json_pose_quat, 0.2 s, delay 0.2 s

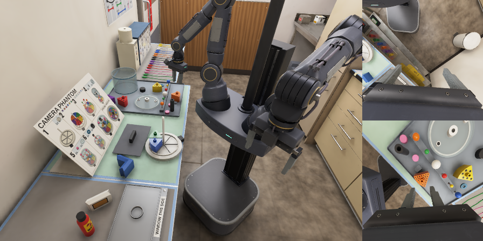R 124 -408 141, 0 0 -100, 18 -98 0, 38. L 397 323 307, 0 0 -100, 0 100 0, 110. Base. Camera 854 459 758, -52 -58 -63, -76 64 4
{"right": {"position": [0.124, -0.408, 0.141], "rotation": [0.002, -0.996, -0.090, 0.000], "gripper": 0.038}, "left": {"position": [0.397, 0.323, 0.307], "rotation": [0.001, 0.000, -1.000, 0.000], "gripper": 0.110}, "base": [0.000, 0.000, 0.000]}

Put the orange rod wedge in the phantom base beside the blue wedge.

{"right": {"position": [0.124, -0.408, 0.108], "rotation": [-0.002, -1.000, 0.029, 0.001]}}
